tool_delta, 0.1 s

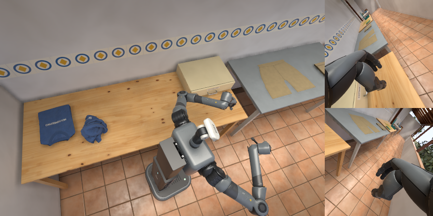R 837 1289 408, 0 100 1, 89 0 45, 40, tips 16 18 123, 26 75 124, 6 75 125, -15 75 121. L 667 1283 765, 0 100 1, -90 1 -44, 40, tips 17 -19 123, 26 -75 125, 6 -75 124, -15 -75 121. Base. Camera 2379, 7 87 49, 100 -8 0

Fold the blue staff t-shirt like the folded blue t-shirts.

R501500500500500500501t500500500i500500500m500500499r500500500 L500500500500500500501t500499500i500500500m500501500r500500500 B437503451
